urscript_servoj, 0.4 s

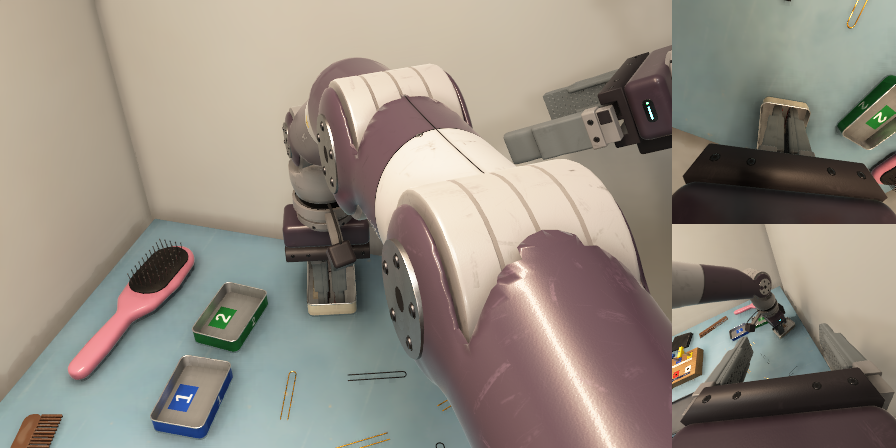R joints -1 -2 44 116 -47 -44 -156, 476 -71 1073, 70 51 -50, 55 -83 -9, 94. L joints -10 83 2 40 0 55 -13, 614 97 815, 0 0 -100, 39 92 0, 8. Torso joints 748. Camera 29 318 1404, 74 -29 -61, -41 -91 -5
servoj([-0.0130, -0.0359, 0.7721, 2.0287, -0.8162, -0.7637, -2.7270]) # right
rq_move(0) # right
servoj([-0.1660, 1.4568, 0.0307, 0.6994, -0.0022, 0.9548, -0.2338]) # left
rq_move(232) # left
set_torso([0.748])

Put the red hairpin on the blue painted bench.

servoj([-0.0130, -0.0348, 0.7717, 2.0276, -0.8165, -0.7632, -2.7265]) # right
servoj([-0.1661, 1.4663, 0.0242, 0.6889, -0.0024, 0.9654, -0.2337]) # left
rq_move(233) # left
